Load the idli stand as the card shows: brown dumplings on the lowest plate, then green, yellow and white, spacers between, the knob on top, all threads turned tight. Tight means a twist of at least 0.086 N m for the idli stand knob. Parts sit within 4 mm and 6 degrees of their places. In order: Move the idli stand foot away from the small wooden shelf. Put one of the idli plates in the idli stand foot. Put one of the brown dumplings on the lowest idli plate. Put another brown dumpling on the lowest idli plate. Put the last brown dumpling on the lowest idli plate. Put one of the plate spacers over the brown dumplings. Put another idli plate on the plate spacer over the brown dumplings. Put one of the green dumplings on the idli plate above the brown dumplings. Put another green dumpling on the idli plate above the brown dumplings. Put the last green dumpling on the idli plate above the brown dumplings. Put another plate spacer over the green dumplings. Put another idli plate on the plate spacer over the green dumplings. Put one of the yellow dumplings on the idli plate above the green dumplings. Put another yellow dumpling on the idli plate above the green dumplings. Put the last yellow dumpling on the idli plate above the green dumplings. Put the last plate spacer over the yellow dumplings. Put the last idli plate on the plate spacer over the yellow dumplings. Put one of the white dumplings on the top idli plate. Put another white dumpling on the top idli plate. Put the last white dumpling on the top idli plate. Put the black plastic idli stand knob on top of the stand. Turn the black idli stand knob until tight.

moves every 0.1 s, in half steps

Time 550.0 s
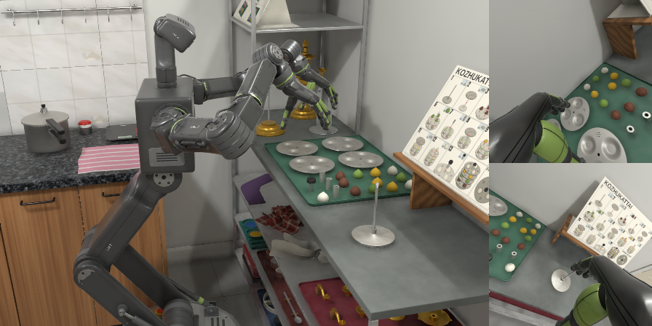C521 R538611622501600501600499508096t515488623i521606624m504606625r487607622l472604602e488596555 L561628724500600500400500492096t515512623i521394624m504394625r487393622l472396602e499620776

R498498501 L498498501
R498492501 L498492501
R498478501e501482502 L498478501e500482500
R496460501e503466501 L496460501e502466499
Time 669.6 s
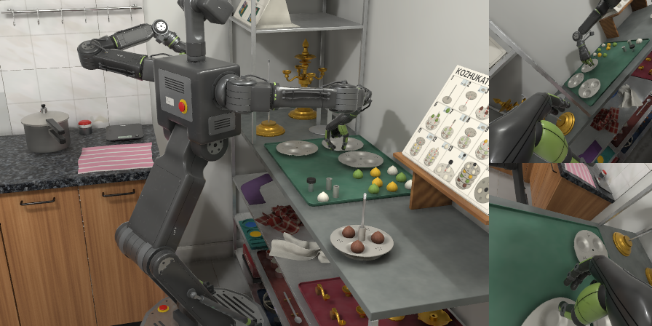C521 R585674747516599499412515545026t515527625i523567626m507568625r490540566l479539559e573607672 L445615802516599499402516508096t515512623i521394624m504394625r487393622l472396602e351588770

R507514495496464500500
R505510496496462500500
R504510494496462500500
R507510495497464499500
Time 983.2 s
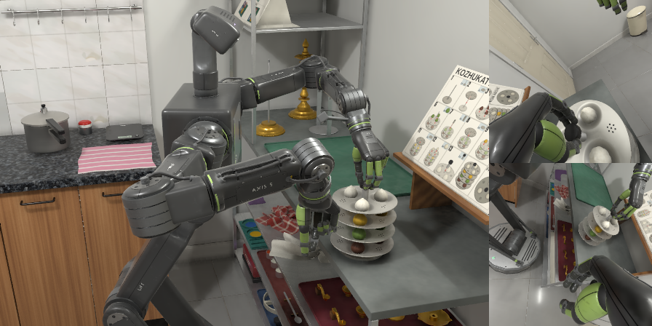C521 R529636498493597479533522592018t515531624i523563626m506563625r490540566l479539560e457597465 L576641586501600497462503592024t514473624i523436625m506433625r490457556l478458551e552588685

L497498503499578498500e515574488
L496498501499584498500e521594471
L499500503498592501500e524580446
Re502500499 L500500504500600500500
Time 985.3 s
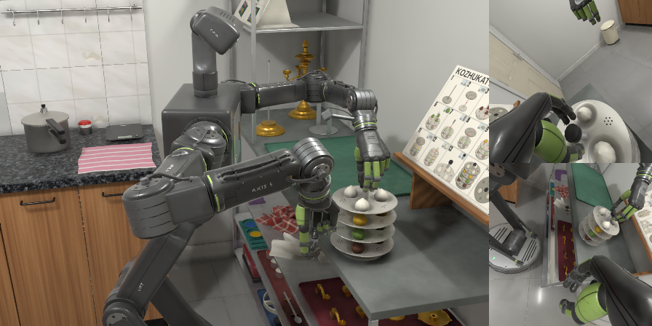C521 R529636498493597479533522592018t515531624i523563626m506563625r490540566l479539560e458598465 L576641586501600497476503597040t515481624i524426625m506426625r490459563l478460556e553600684

L500498500500416500500r500500502e501480497
L498498501500414500500
L498498501500410500500r500500502l501500501
L499498503500404500500
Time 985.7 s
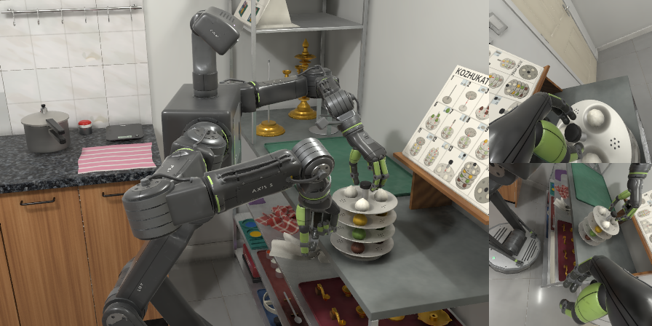C521 R529636498493597479533522592018t515531624i523563626m506563625r490540566l479539560e458598465 L576641585502600498423503564039t516480624i524426625m506426625r490459565l478460558e554596680

L501498502502398499500r500501501
L501498502502392499500l500501501
L499498503502392499500e515468395
L498498505503394501500e501436392
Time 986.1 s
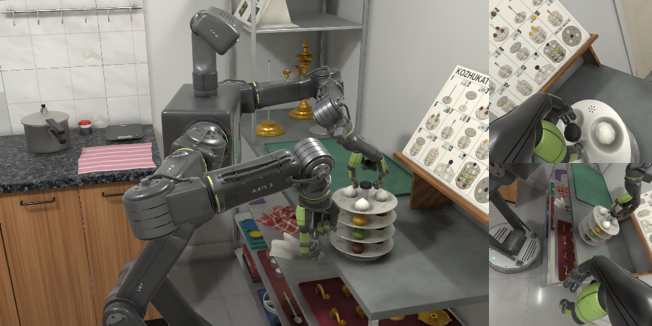C521 R529637498493597479533522592018t515531624i523563626m506563625r490540566l479539560e458598465 L577641585503600499400503493039t516480624i524426625m506426625r490460566l479461559e559592662

L498496507503392501500e487412394
L498496507503392501500e476418394
L500494504502392499500i500501500m500502500
L499496503502408499500t499496500i500505500m500505500e498524434
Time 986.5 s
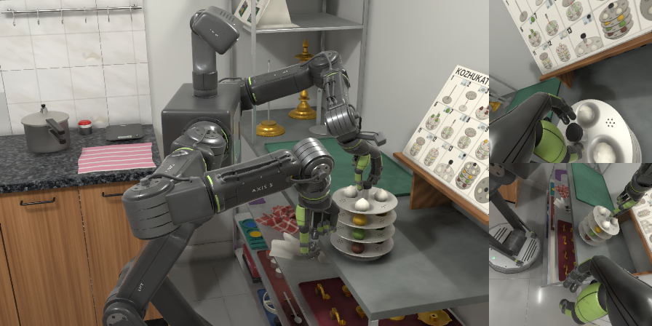C521 R529637498493597479533522592018t515531624i523563626m506563625r490540566l479539560e458597465 L577641586502600501435503424039t516480624i524426625m506426625r490460566l478461559e555578641

L497498503501428502500m500505500
L498498505501454502500i500505500m500505500e497510469
L498498505500476500500t500496500i500505500m500505500
Lt500501500i500505500m500505500
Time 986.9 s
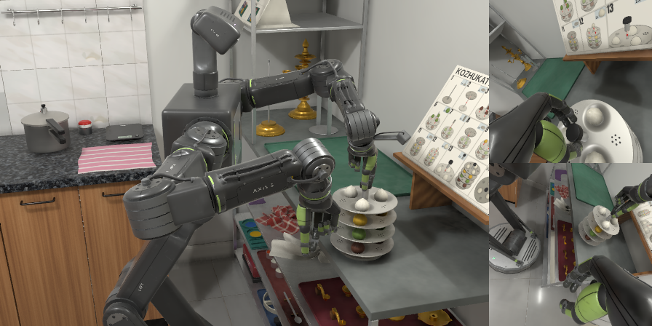C521 R529637498493597479533522592018t515531624i523563626m506563625r490540566l479539560e458597465 L577641586501600502468503405029t514477624i524433625m506433625r490460566l478461559e555581635

L496498501500498500500i500505500m500505500
L499498503i500501500m500503500
Lt501494499i499502499m500502498
Lt501489498i499504498m500504497r500500497l501499498
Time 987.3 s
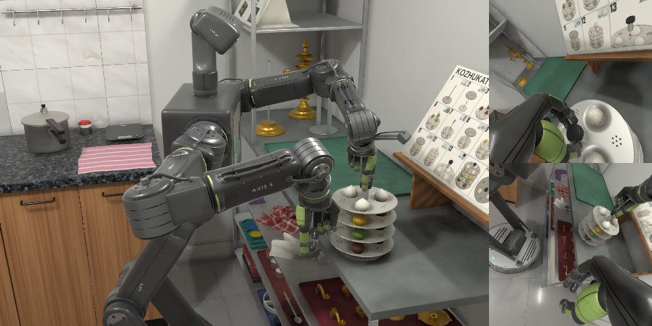C521 R529636498493597479533522592018t515531624i523563626m506563625r490540566l479539560e458597465 L577641587501600503469503405027t515477624i524435625m506436626r490460566l478461559e555582635

L498498501500514500500t501486497i499506498m500506497
L498498501500536500500r500500497l501499497
L499498503497564499500t501489498r500500497e500476532
L499498503497590499500r500500497l500500498e491450549
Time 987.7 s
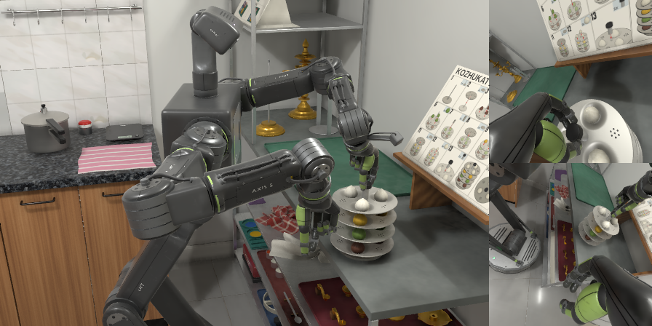C521 R529637498493598479533522592018t515531624i523563626m506563625r490540566l479539560e458597465 L577641586501600502446502416025t515475624i524435625m506435625r490460563l479460556e555579639

L499498503500602500500r500500497l500500498
L499498503500606500500r500500497l500500498
L498498501498606501500
L498500501498608501500r500499497l500499498
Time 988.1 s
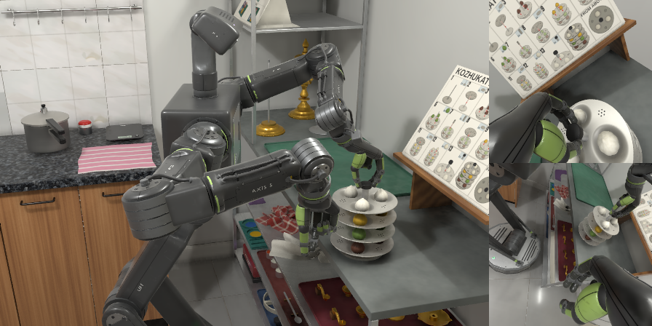C521 R529636498493598479533522592018t515531624i523563626m506563625r490540566l479539560e458598465 L577641586502600500402502478025t515475624i524436625m506436625r490460559l479460554e555574656

L498500501497608499500e492516602
L497500499497608499500
L497500499499602498500t500488497r500499499l500499498
L498500501498590501500e486524563
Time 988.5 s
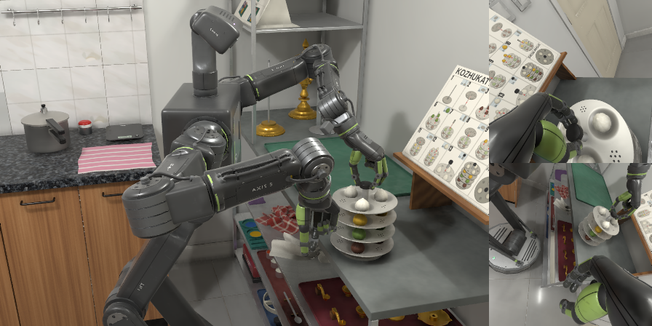C521 R529636498493597479533522592018t515531624i523563626m506563625r490540566l479539560e458597465 L577641586502600499411503546025t515475624i523436625m506436625r490459557l478459552e552579676

L498500501498582501500
L498498501497578499500r499499499
L498498501497574499500
L498498501497574499500e508552510
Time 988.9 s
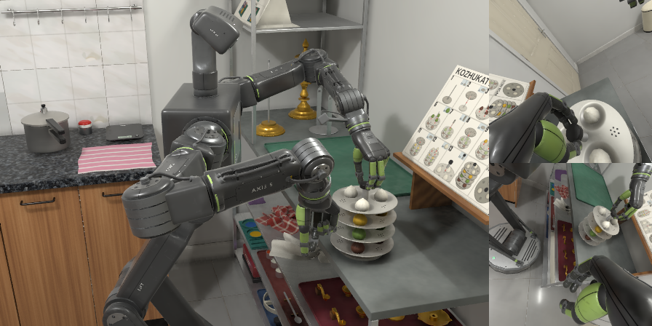C521 R529636498493597479533522592018t515531624i523563626m506563625r490540566l479539560e458597465 L577641586501600497459503591025t514475624i523436625m506436625r490458556l478458551e551584684

L498498501499576498500e516586498
L498498501499582498500e522606479
L498498501500588500500e523592455
L496500501500598500500t501487497m500504499r500499500
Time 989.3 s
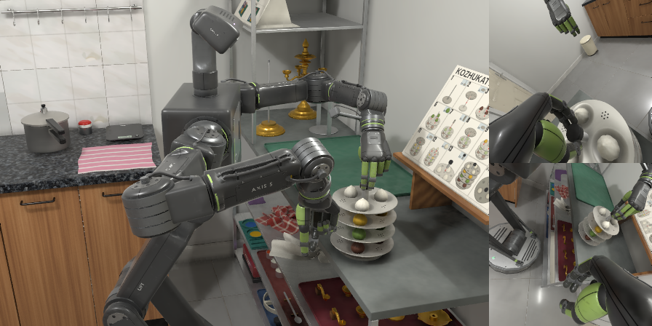C521 R529636498493597479533522592018t515531624i523563626m506563625r490540566l479539560e458597465 L577641586499600497516503599025t515476624i523436625m506436625r490458556l478458551e555602680

L496498501498598501500
L496498501498582501500
L496498501500556500500
L496498501502528499500
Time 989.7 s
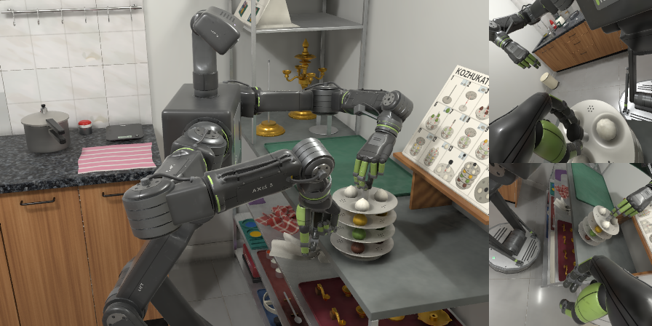C521 R529637498493597479533522592018t515531624i523563626m506563625r490540566l479539560e458598465 L577641586497600497567504574025t515476624i524436625m506436625r490457556l478458551e559607666

hold
hold
L495498504502496499500t499489498i500504499
L495498504502490499500t500496499i500502499m500502499
